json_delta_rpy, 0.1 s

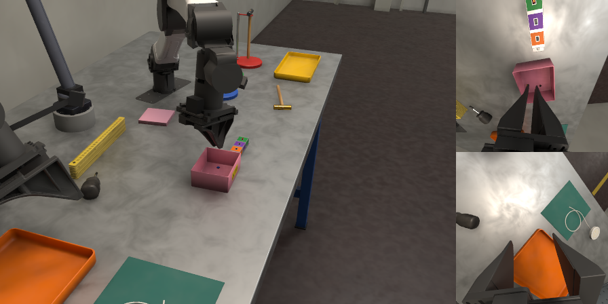R 340 -320 918, 44 16 -89, 85 -40 34, 75. L 424 2 872, 0 -15 -99, 99 -16 2, 12. Camera 839 -708 1340, -41 75 -51, 87 49 2

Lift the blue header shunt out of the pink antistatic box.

{"left": {"position": {"x": -1.0, "y": -0.6, "z": -10.8}, "rotation": {"roll": -0.1, "pitch": 0.4, "yaw": 0.0}}}
